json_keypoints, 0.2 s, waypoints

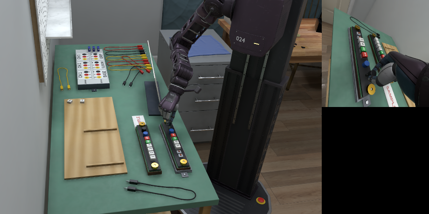R 323 -188 65, 0 0 -100, 100 0 0, 7, tips 13 26 104, 13 52 105, 5 38 53, -9 36 47, -18 35 43. Base. Camera 1373 371 896, -73 -42 -54, -54 84 7
{"arm": {"points": [322.8, -187.4, 184.7, 309.6, -187.7, 64.7, 336.2, -187.6, 64.8], "thumb": [13.4, 25.6, 104.3], "index": [12.9, 51.5, 105.3], "middle": [5.4, 38.1, 52.6], "ring": [-8.5, 35.8, 47.2], "little": [-18.2, 34.9, 42.7]}, "base": [0.0, 0.0, 0.000]}

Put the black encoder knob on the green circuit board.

{"arm": {"points": [323.7, -186.9, 177.5, 312.4, -187.2, 57.6, 332.4, -187.1, 57.4], "thumb": [15.0, 39.8, 100.1], "index": [14.8, 38.7, 100.2], "middle": [5.4, 37.6, 53.2], "ring": [-7.9, 34.4, 47.7], "little": [-17.5, 33.5, 44.0]}, "base": [0.6, 0.6, 0.000]}
